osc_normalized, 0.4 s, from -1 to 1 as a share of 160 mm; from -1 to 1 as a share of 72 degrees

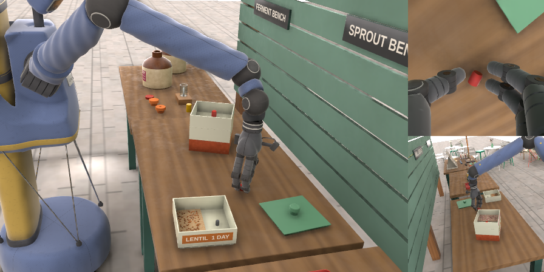R 704 -794 32, -4 -4 -100, -62 -78 5, 32, tips 0 -28 176, 15 26 178, -15 26 178. Base. Camera 290 -1808 706, 23 87 -43, 97 -24 4

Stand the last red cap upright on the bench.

[-0.005, 0.002, -0.042, 0.000, 0.000, 0.000, 0.58, 0.000, 0.000, 0.000, 0.000, 0.000, 0.000, 0.000, 0.000, 0.000, 0.000, 0.000, 0.000]
